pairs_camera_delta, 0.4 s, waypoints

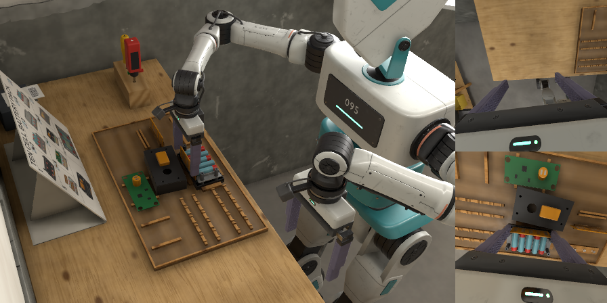R -117 18 1587, -5 74 67, -43 -62 65, 109. L 167 196 1126, -5 74 67, -50 -60 62, 128. Base. Camera 1154, 5 -74 -67

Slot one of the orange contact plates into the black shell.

R: position x=+0 y=+6 z=+5 grip=-5 | L: position x=+0 y=+0 z=+0 | base forward=+0 left=+0 turn_left=+0.0
